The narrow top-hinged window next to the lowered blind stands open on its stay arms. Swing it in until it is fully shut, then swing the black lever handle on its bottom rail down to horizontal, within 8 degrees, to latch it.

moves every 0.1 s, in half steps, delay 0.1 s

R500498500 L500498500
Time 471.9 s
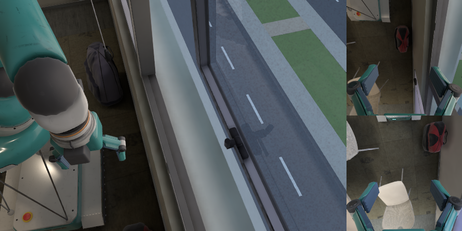C559 R373626237500600500599500517096e324577289 L460625301500600500599500517096e421554360

L504500505504504498500
L513506510507512495494
L522512515510520493500
L530516520515526489491
L535520520519530488500
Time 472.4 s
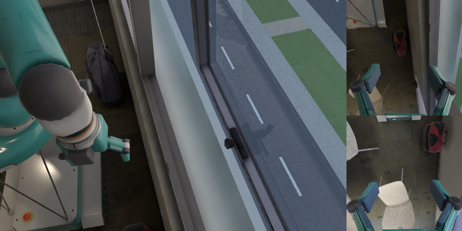C559 R373626237500600500599500517096e324577289 L464628303505600507600494503086e422555358

L535520520519530488496
L536520522519530488500
R499496503 L536520522519532488496
L536520522519532488500
L536518522519530488496
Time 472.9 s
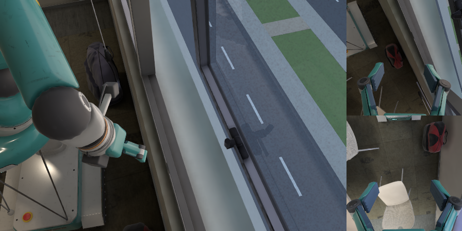C559 R373626237500600500599500517096e324577289 L474634309520596520595486473078e425556355

L536518522519530488500
L535518520519530488496
L535520520519530488500
L536520522518532486497
L536520522519532488500
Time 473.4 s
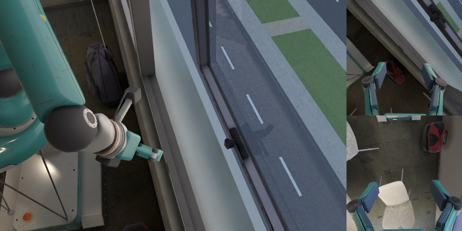C559 R373626237500600500599500517096e324577289 L483640314538588528581483445067e427557353

L535518520519530488496
L535518520519530488500
L535518520517532488496
L535518520517532488500
L535518520518530486500
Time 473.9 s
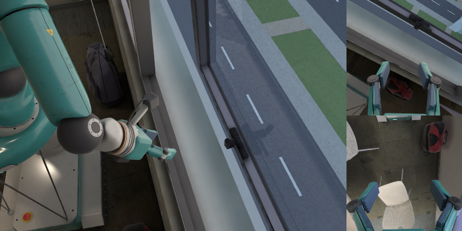C559 R373626237500600500599500517096e324577289 L493645319555578529560487421059e429558352

L537518519518530486500
L537520519519532488500
L535518520519532488500
L534518518519530488500
L534518518519530488500
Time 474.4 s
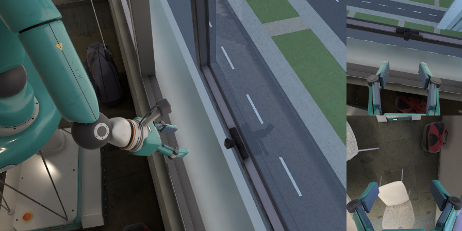C559 R373626237500600500599500517096e324577289 L502651324571566523534496406059e432560352

L534518518519532488500
L535518520519532488500
L537518519517530488500
L533516516517528488500
L529514516515526489500
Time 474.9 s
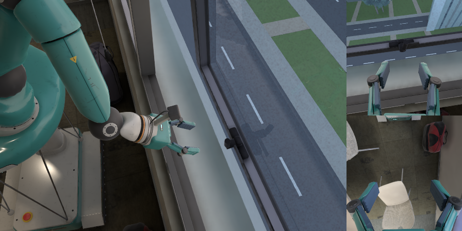C559 R373626237500600500599500517096e324577289 L512657329582555512507511401059e438564352

L523512512511522491500
L517506508508516494500
L509502505505510496500
L503500503
hold
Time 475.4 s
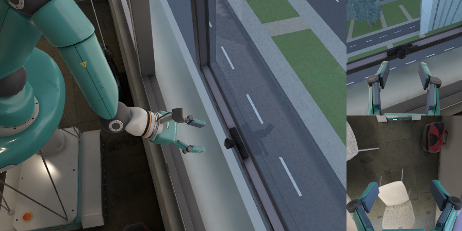C559 R373626237500600500599500517096e324577289 L516659331586550504495517402059e441566353

hold
hold
hold
hold
L499494503
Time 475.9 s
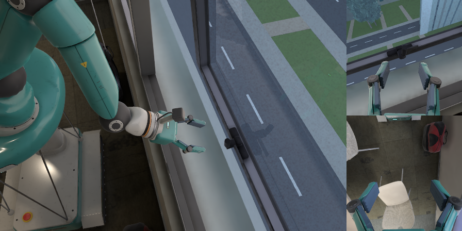C559 R373626237500600500599500517096e324577289 L516659331586550504495517402059e441566353

hold
hold
L500498500
hold
L503500501
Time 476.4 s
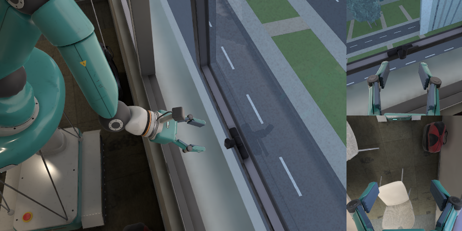C559 R373626237500600500599500517096e324577289 L516659331586550504495517402059e441566353

L513506501
L529516501
L546524502502500499500
L555530502
L560534502
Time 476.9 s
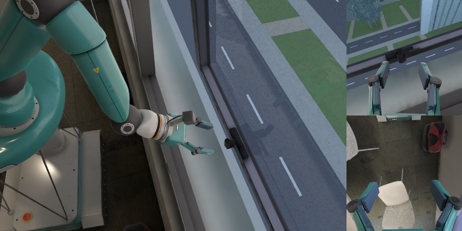C559 R373626237500600500599500517096e324577289 L525664332586550505495518402059e447572351

L558534503500500500482
L551526502
L538520503500500500460
L525512502500500500460
L516506502500500500460
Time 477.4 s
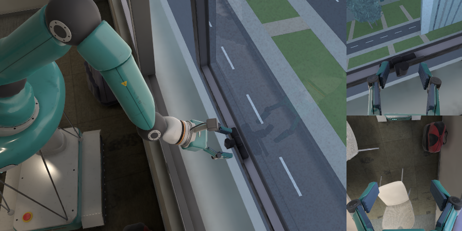C559 R373626237500600500599500517096e324577289 L537671332586551505495518402059e455580349

hold
hold
L498498501500502500460
L500498500500502500460
L500498500500500500470
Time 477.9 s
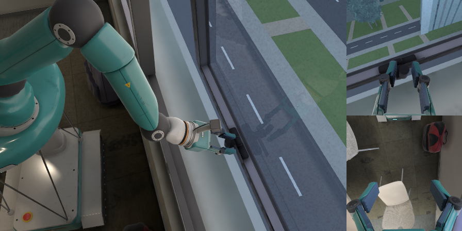C559 R373626237500600500599500517096e324577289 L538672332586550505495518402016e455581349

hold
hold
hold
L491500493
L479500487501500502500
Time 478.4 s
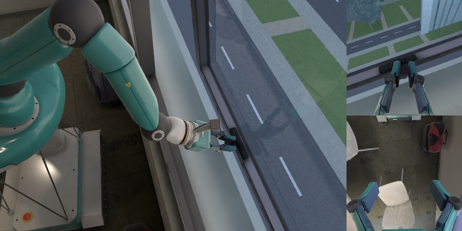C559 R373626237500600500599500517096e324577289 L538672332586550505495519402015e455581349

R500498500 L459502481500500504500
L442504477498500505500
L430504474497500508500
L425504472497502508500
L422502471497502508500
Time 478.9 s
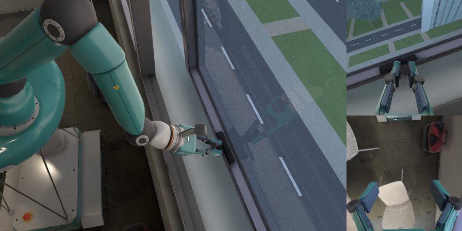C559 R373626237500600500599500517096e324577289 L524673328584553506495518402015e452577347

L419502469497502508500
L419500469497502508500
L419500469497502508500
L419498469497502508500
L419498469497502508500
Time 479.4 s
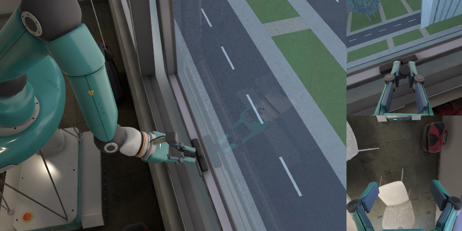C559 R373626237500600500599500517096e324577289 L505673323581558506495517402015e446572344

L422496471496504506500
L430496474496504506500
L442496477496504506500
L452496479
L462498482498502505500
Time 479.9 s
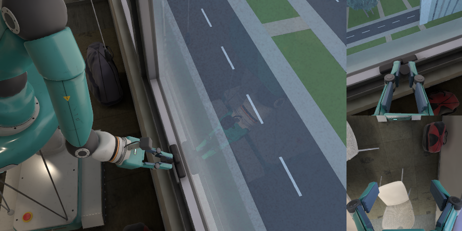C559 R373626237500600500599500517096e324577289 L492673319580560505494515401015e443570341

L467498484
L471498484
L474498485
L477498486
hold
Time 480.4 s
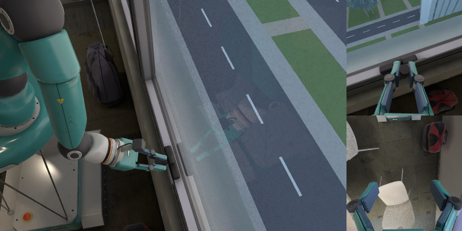C559 R373626238500600500599500517096e324577289 L489673318580560505495516401015e442570340

hold
L478500485505502507500
L482500484515502509500
L486502482526502510500
L490504482533502510500
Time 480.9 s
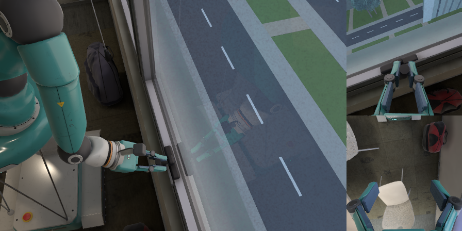C559 R373626237500600500599500517096e324577289 L489673317578562512494527404015e442570337

L494504485535500511500
L494506487535500511500
L495506489535500511500
L495508489535500511500
L495508489538500512500
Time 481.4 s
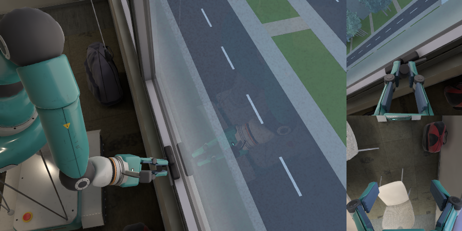C559 R373626237500600500599500517096e324577289 L490675315572561533491556418015e443575329

L495508489538502512500
L495510489538502512500
L496510491535500511500
L494510492535500511500
L494510492538500512500
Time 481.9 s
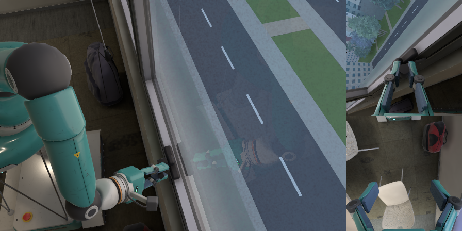C559 R373626237500600500599500517096e324577289 L491677313566553553484579441015e445585319

L495512493538500512500
L495512493537500510500
L493512494535502511500
L494512496536502513500
L494512496538500512500
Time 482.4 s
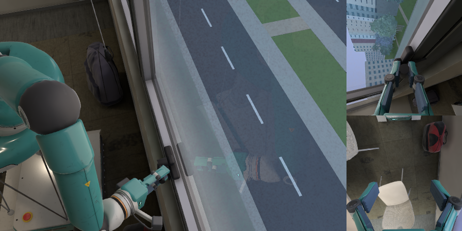C559 R373626237500600500599500517096e324577289 L491680312562538568476592471015e447597310

L495512498538500512500
L495512498537500510500
L496512500535500511500
L496512500531500511500
L496510502525500509500
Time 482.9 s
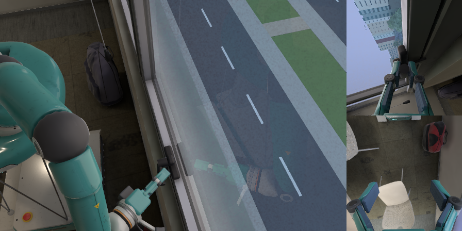C559 R373626237500600500599500517096e324577289 L491683312559520578467594502015e448611304

L498508501520500507500
L498506501513500505500
hold
hold
L498504501509500505520
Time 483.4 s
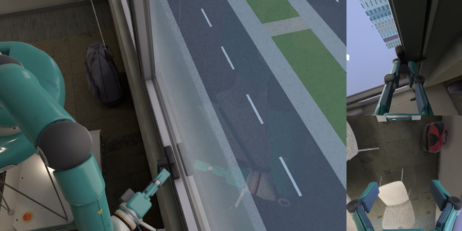C559 R373626237500600500599500517096e324577289 L491684313559515580465593508015e449614303

hold
hold
hold
hold
hold
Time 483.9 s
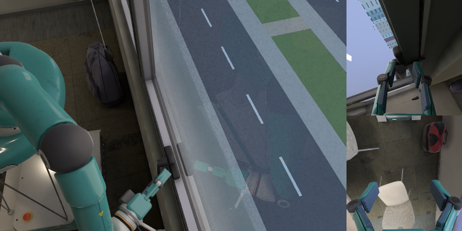C559 R373626237500600500599500517096e324577289 L491685313558513580464592511035e449615303

L498498501
L494498496
L485496491500502500532
L473494483
L461492475500500500540
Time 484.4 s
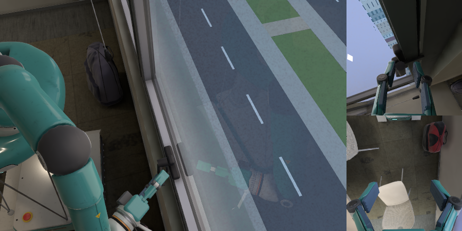C559 R373626237500600500599500517096e324577289 L488684310559513580464592512035e447615301

L451488467500498500540
L447482464500500500540
L448476466500500500540
L452472469500500500540
L464474476500498500540
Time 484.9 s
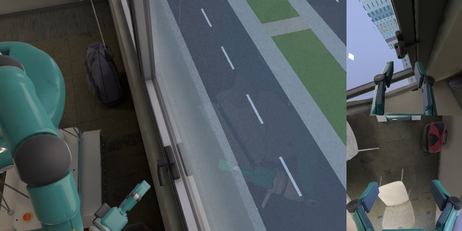C559 R373626237500600500599500517096e324577289 L474680301559513580464592512054e438612295

L476482484500498500540
L489488494500500500528
L496494500
hold
hold
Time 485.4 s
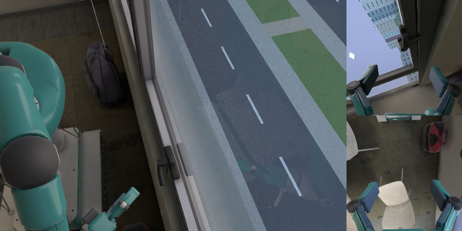C559 R373626237500600500599500517096e324577289 L471678299559513580463592512096e436611294

hold
hold
hold
hold
hold
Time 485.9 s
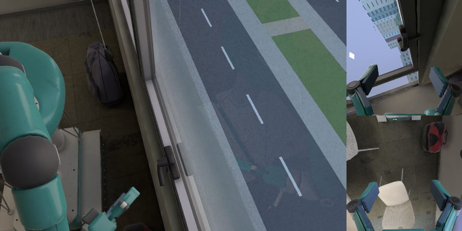C559 R373626237500600500599500517096e324577289 L471678299559513580463592512096e436611294

hold
hold
hold
hold
hold
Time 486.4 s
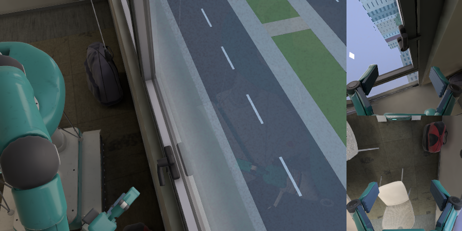C559 R373626237500600500599500517096e324577289 L471678299559513580463592512096e436611294

hold
hold
hold
hold
hold
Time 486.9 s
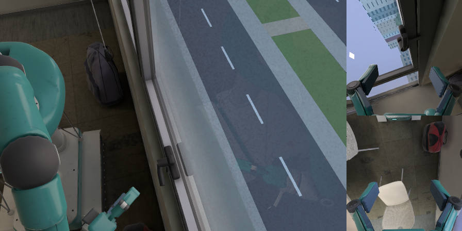C559 R373626237500600500599500517096e324577289 L471678299559513580463592512096e436611294

done
